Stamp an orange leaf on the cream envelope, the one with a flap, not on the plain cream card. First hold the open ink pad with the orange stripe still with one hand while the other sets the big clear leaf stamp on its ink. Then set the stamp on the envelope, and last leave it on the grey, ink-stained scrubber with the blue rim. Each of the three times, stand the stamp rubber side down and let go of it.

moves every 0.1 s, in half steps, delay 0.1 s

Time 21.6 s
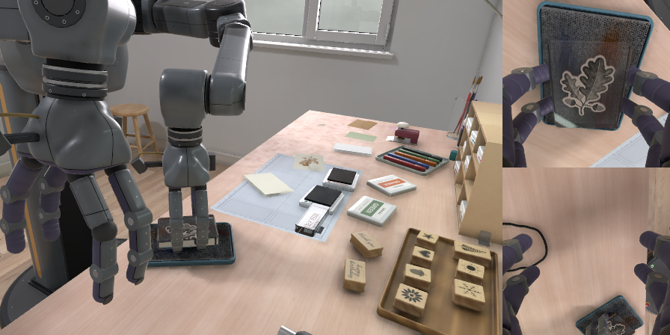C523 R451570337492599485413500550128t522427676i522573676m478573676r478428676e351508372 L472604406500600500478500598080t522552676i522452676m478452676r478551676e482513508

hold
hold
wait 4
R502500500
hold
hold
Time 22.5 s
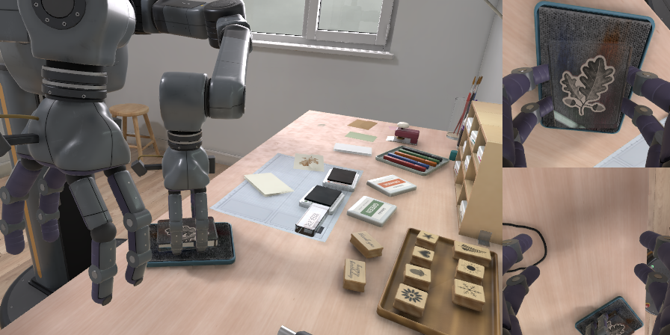C523 R451570337492599485413500550128t522426676i522573676m478573676r478428676e351508372 L472604406500600500478500598080t522552676i522452676m478452676r478551676e482513508

L500502500500500500500
hold
Lt500487499i500521497m500521497r500477497
L500500500t501500500i500501500m500501500r500500501
Lt500502500i500499500m500499500r500501500
Lt500503500i500498500m500498500r500502500
Lt500503500i500497500m500497500r500503500
Lt500507500i500490500m500490500r500507500
L500490502t500509500i500486500m500486500r500512500
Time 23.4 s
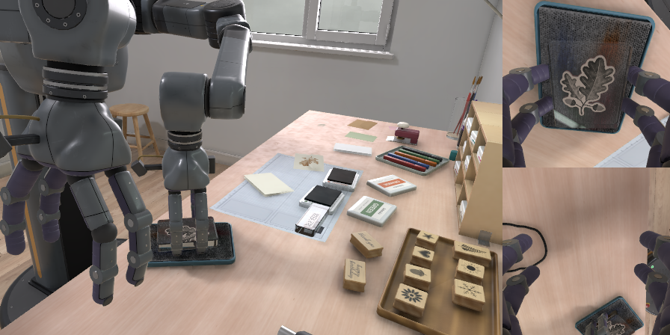C523 R451570337492599485413500550128t522426676i522573676m478573676r478428676e351508372 L472604405500600500478500598088t522556676i522449676m478449676r478555676e482513508

L500474502t500507500i500489500m500489500r500508500
L500458500r500504500
L500446500
L500436500
L500426500
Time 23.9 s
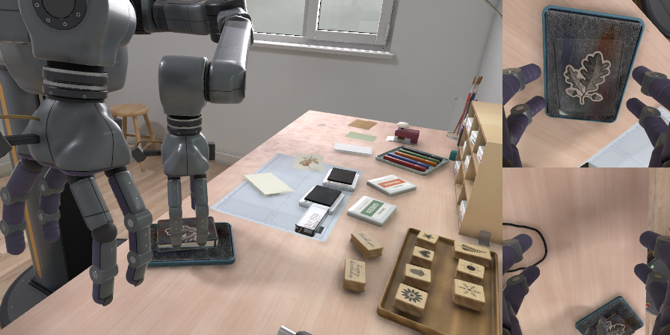C523 R451570337492599485413500550128t522426676i522573676m478573676r478428676e351508372 L472594406500600500478500598108t522564676i522437676m478436676r478564676e483508509

L500422500
L500428500
L500448500
L500476500
hold
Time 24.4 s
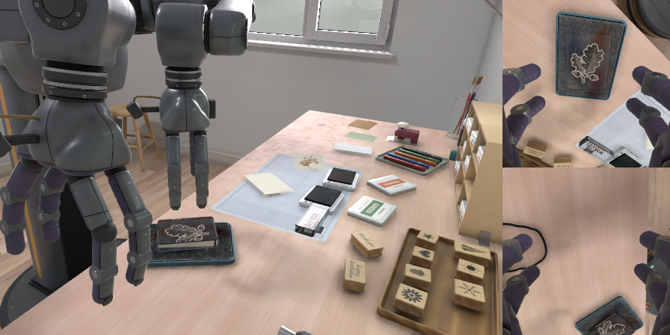C523 R451570337492599485413500550128t522426676i522573676m478573676r478428676e351508372 L472577405500600500478500598108t522564676i522436676m478436676r478564676e484501510

hold
hold
hold
hold
hold
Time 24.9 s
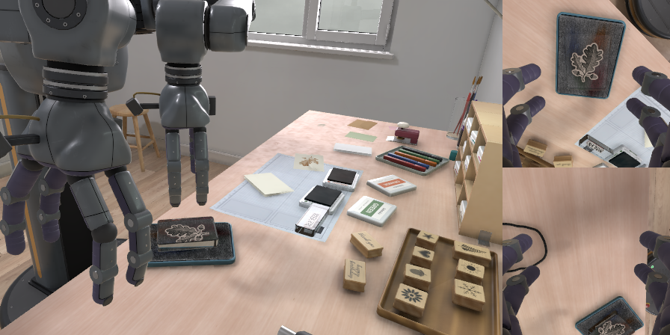C523 R451570337492599485413500550128t522426676i522573676m478573676r478428676e351508372 L472577405500600500478500598108t522564676i522436676m478436676r478564676e483501510

hold
hold
hold
hold
hold
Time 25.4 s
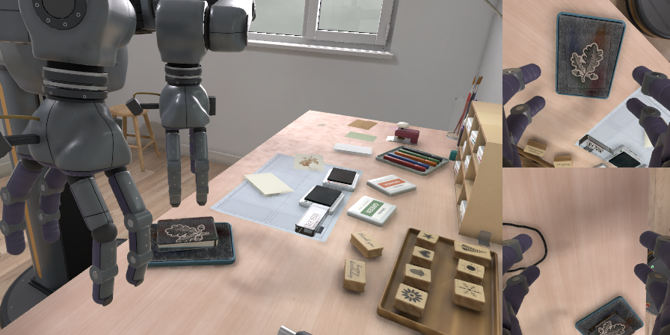C523 R451570337492599485413500550128t522427676i522573676m478573676r478428676e351508372 L472577405500600500478500598108t522564676i522436676m478436676r478564676e483501510

done
